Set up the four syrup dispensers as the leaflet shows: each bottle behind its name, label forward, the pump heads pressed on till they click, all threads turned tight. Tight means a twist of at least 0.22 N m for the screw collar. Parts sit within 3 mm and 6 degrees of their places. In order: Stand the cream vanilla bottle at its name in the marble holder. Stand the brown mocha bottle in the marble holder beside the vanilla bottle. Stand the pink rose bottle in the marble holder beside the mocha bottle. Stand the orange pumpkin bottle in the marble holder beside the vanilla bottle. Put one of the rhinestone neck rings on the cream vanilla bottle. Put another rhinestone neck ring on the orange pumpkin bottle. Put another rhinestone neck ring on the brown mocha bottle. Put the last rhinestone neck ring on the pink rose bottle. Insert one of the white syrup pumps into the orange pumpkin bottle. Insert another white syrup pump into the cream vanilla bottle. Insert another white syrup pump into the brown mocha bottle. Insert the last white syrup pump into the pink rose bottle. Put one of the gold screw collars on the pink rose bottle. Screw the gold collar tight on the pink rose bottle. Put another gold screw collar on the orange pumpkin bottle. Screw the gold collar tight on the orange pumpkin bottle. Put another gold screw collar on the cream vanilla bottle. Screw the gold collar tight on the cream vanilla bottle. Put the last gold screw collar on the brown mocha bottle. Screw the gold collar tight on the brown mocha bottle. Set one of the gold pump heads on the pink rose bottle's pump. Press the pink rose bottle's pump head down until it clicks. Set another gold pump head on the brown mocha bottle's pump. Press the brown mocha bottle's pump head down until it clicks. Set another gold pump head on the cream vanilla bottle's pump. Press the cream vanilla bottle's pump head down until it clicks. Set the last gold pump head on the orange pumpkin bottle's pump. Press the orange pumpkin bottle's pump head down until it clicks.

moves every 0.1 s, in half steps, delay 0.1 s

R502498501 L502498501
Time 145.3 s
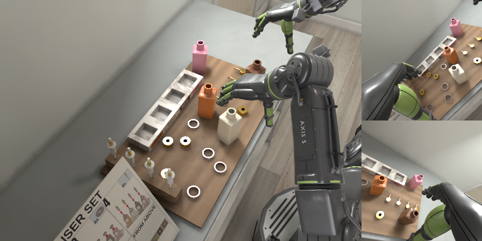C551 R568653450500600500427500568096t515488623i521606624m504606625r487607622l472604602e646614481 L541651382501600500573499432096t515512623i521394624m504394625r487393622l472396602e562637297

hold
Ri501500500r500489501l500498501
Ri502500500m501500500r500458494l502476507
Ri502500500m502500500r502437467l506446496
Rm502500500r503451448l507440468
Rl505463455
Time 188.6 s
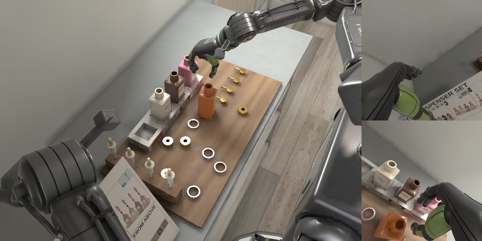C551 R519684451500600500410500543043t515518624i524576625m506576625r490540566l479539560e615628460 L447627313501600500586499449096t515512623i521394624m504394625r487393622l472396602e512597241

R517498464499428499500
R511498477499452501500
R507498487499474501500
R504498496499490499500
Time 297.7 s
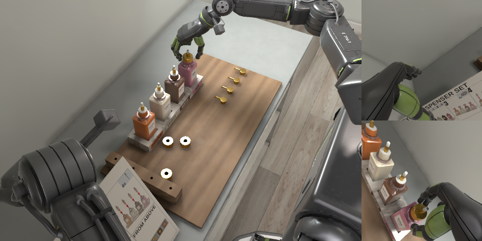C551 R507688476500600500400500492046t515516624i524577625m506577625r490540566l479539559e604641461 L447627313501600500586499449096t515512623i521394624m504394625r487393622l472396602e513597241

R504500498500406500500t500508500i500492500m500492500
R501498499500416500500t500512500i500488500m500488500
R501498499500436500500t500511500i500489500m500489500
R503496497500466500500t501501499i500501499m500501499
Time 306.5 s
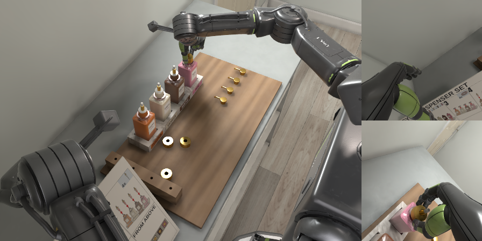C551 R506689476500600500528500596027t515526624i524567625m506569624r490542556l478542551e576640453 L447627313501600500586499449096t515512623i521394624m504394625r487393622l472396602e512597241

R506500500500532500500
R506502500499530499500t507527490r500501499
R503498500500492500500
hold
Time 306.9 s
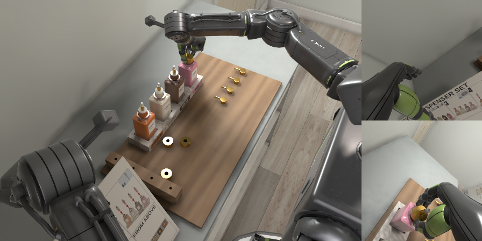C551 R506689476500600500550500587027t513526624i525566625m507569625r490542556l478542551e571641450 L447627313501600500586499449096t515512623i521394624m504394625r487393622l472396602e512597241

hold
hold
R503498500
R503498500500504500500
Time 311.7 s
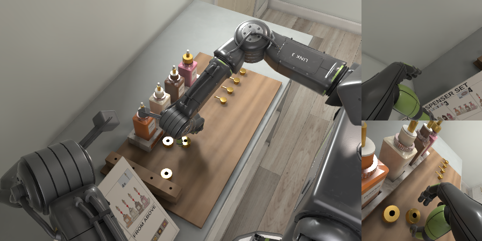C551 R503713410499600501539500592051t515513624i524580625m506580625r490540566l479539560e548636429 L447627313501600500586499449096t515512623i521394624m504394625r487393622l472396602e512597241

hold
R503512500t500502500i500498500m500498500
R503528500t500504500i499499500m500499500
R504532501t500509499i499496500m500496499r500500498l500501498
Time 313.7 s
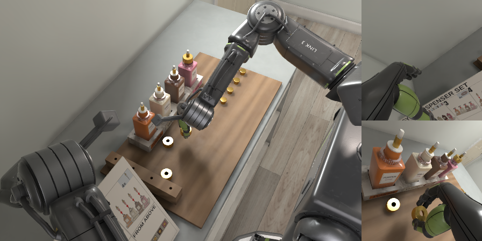C551 R503704410500600500476500597028t516526624i523568625m506570625r490541558l479541553e555627435 L447627312501600500586499449096t515512623i521394624m504394625r487393622l472396602e512597241

R499438501497416500500t501516495i499493498r500501499e570454542
R493442504497418500500m500491497l500501499e573468542
R486444503499418501500t501515496r499501499e570482539
R479450505500416500500e563494535
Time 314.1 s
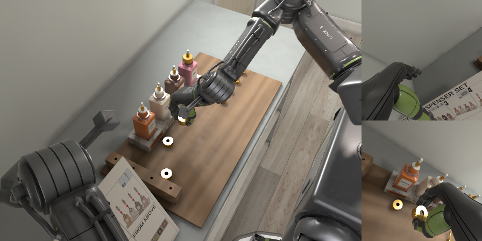C551 R501691410500600499423501564027t516527624i524568625m506570625r490542557l478542551e571617445 L447627313501600500586499449096t515512623i521394624m504394625r487393622l472396602e512597241

R473456508500416500500e552500527
R468462508499422501500e533498515
R465466508499430501500e514502508
R461472510499432501500e497518506
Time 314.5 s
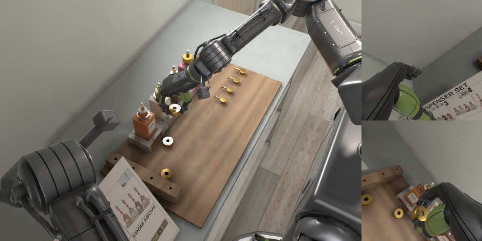C551 R495682411501600500400501507027t516527624i524568625m506570625r490542556l478542551e581616450 L447627313501600500586499449096t515512623i521394624m504394625r487393622l472396602e512597241

R458476510499434501500e483538506
R458478510499434501500e468566505
R454476511500430500500e448584494
R452478513500426500500e430572475
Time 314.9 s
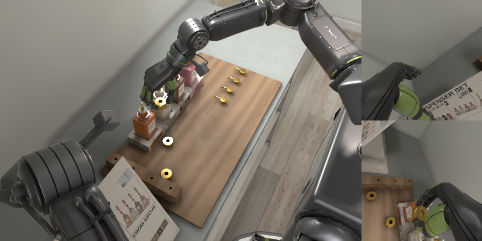C551 R485677413501600500409501458027t516527624i524568625m506570625r490542556l478542551e578624451 L447627313501600500586499449096t515512623i521394624m504394625r487393622l472396602e512597241

R456480511499430501500
R462480508500438503500
R465482508500444503500
R472484506501454501500
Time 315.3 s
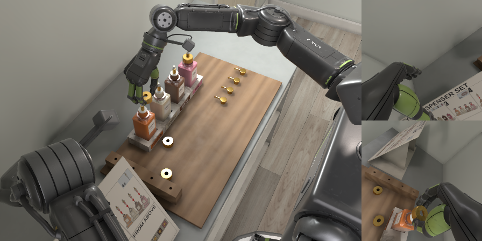C551 R475673416501600500441500420027t516527624i524568625m506570625r490542556l478542551e562635443 L447627313501600500586499449096t515512623i521394624m504394625r487393622l472396602e512597241

R480488506501468501500
R492492503501482501500t500513497i499495499m500492498r500501499
Rt500510497i500496499m500494498
hold
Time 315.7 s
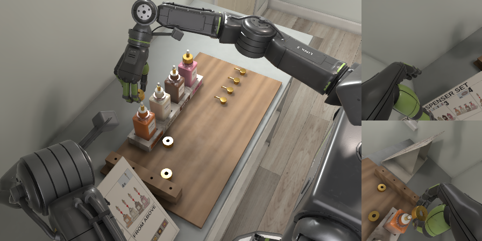C551 R471671416501600500459500409028t516526624i524568625m506570625r490543556l478542551e550634431 L447627312501600500586499449096t515512623i521394624m504394625r487393622l472396602e512597241

R504498504
Rt500511498
R503500500
R506512500500500503500
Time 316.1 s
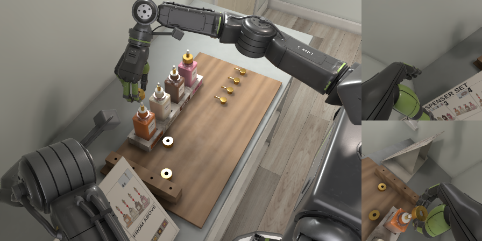C551 R471671417501600500459500409028t515526624i524568625m506570625r490543556l478542551e550634431 L447627313501600500586499449096t515512623i521394624m504394625r487393622l472396602e512597241

R511526500500500506500
R513534501500500506500
R511534503500500506500
R508528500e509514511
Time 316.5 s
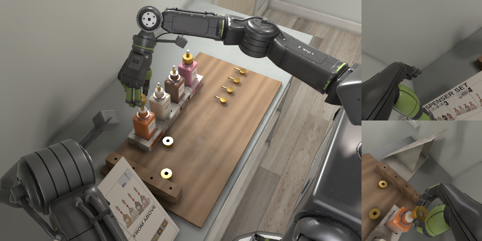C551 R472678416497600501459499409028t515526624i524568625m506570625r490543556l478542551e553638435 L447627313501600500586499449096t515512623i521394624m504394625r487393622l472396602e512597241

R506518500e504502504
R503514500e499504499
R503514500
R504510501
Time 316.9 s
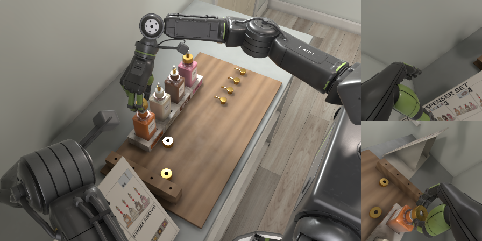C551 R472682416496600501459499409028t515526624i524568625m506570625r490543556l478542551e555640437 L447627312501600500586499449096t515512623i521394624m504394625r487393622l472396602e512597240

hold
hold
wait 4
R504498498
R506502497
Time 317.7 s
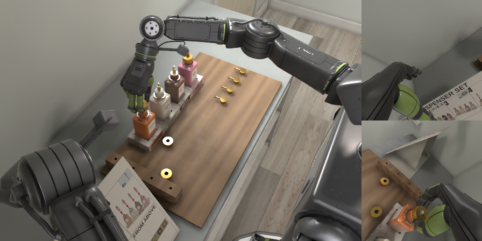C551 R472683417496600501459499409028t515526624i524568625m506570625r490543556l478542551e555641437 L447627313501600500586499449096t515512623i521394624m504394625r487393622l472396602e512597241

R504506498
R504506501
R503502500
R503504500
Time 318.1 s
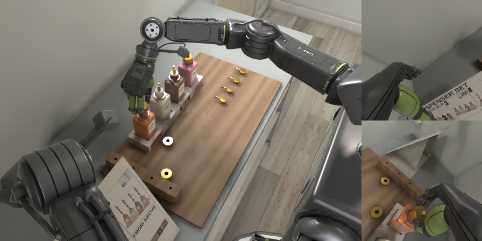C551 R472685416496600501459499409028t515526624i524568625m506570625r490543556l478542551e555641438 L447627313501600500586499449096t515512623i521394624m504394625r487393622l472396602e512597241

R503506500
R504508501
R504510501t501512497i499497499
hold
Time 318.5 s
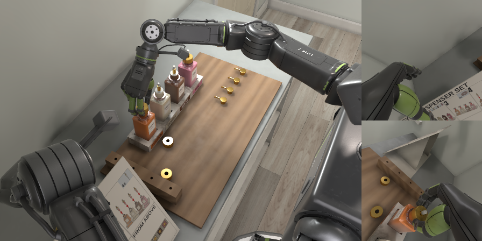C551 R472686416496600501459499409028t515526624i524568625m506570625r490543556l478542551e555642438 L447627313501600500586499449096t515512623i521394624m504394625r487393622l472396602e512597241

R503502500
hold
hold
R504498498497530500500t502514497i499495500m500492498
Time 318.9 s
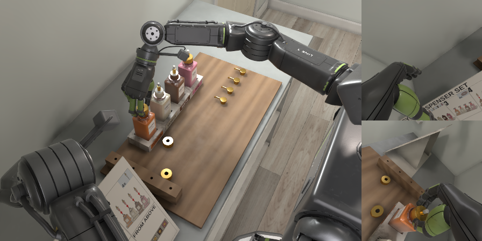C551 R472687416496600501459499409028t515526624i524568625m506570625r490543556l478542551e555643438 L447627313501600500586499449096t515512623i521394624m504394625r487393622l472396602e512597241

R503500500497558500500t501511497i499496499m500493498
R504500501497572500500t502513497i499495499m500492498e551482542
R503500500497578500500t502514496e542456531
R503500500496578499500t502516496i499494499m500490497
